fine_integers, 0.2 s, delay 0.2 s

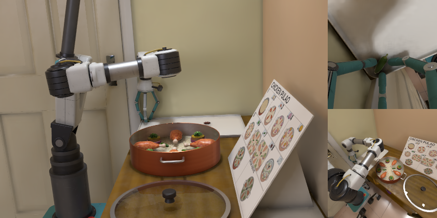R 336 241 21, -7 12 -99, -86 -50 0, 25, tips 0 -19 199, 16 10 199, -16 9 199. Base. Camera 564 -1601 549, -7 96 -25, 100 6 -7
33631,24129,2146,-26579,15287,1854,2489,0,-1882,19933,1649,974,19919,-1609,927,19921,0,0,0

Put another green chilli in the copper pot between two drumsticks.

33640,24124,2164,-26577,15287,1850,1276,0,-1141,19933,1067,676,19918,-1028,629,19920,-2,-13,0
